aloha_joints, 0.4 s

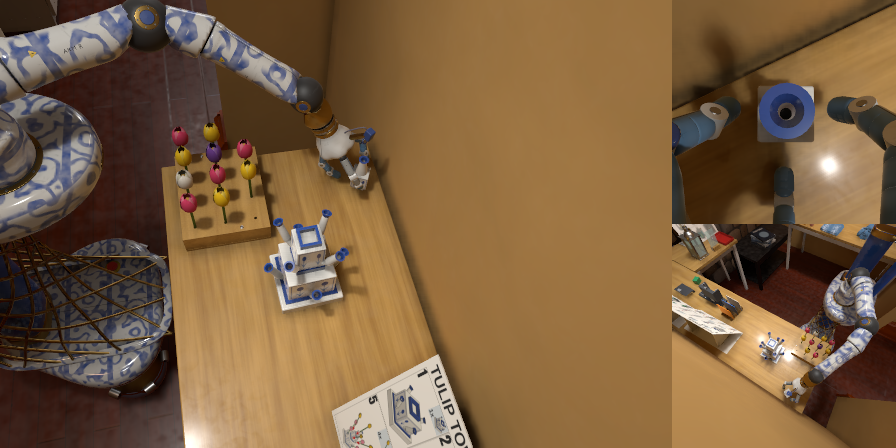R joints -26 84 -51 58 58 32 125, 774 -12 807, 45 -22 -87, -76 -60 -25, 74, tips 0 -45 147, 39 23 147, -38 22 146. Torso joints 584. Base. Camera 484 -701 1794, 19 48 -86, 97 -22 9
[-0.458, 1.459, -0.898, 1.011, 1.018, 0.562, 2.189, 0.52, 0.000, -0.045, 0.147, 0.039, 0.023, 0.147, -0.038, 0.022, 0.146, 0.584, 0.000, 0.000, 0.000]

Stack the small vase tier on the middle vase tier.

[-0.454, 1.462, -0.893, 1.007, 1.021, 0.555, 2.186, 0.50, 0.000, -0.042, 0.147, 0.037, 0.021, 0.147, -0.036, 0.021, 0.147, 0.584, 0.000, 0.000, 0.000]
